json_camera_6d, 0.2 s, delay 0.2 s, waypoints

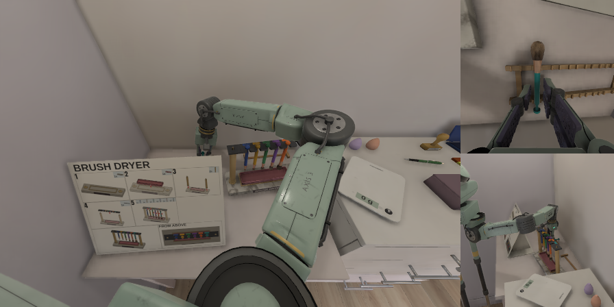R -123 16 702, -21 71 67, -97 -6 -23, 22. Base. Camera 563, 0 -71 -71
{"arm": {"position": [-0.123, 0.016, 0.702], "rotation": [0.126, 0.701, -0.702, -0.970, -0.060, -0.234], "gripper": 0.022}, "base": [0.000, 0.000, 0.000]}

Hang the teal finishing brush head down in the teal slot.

{"arm": {"position": [-0.125, 0.027, 0.713], "rotation": [0.125, 0.701, -0.702, -0.970, -0.061, -0.234], "gripper": 0.022}, "base": [0.000, 0.001, -0.001]}
